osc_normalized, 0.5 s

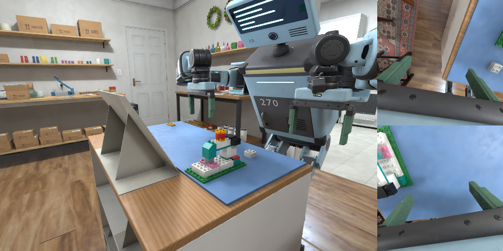R 516 -116 166, 0 2 -100, -4 -100 -2, 110. L 453 274 149, 0 0 -100, -3 -100 0, 110. Base. Camera 1020 448 304, -60 -76 -24, -78 62 -2

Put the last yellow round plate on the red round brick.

[-0.260, -0.669, -0.044, -0.034, 0.003, 0.012, -1.00, 0.000, 0.000, 0.000, 0.000, 0.000, 0.000, -1.00, 0.000, 0.000, 0.000]
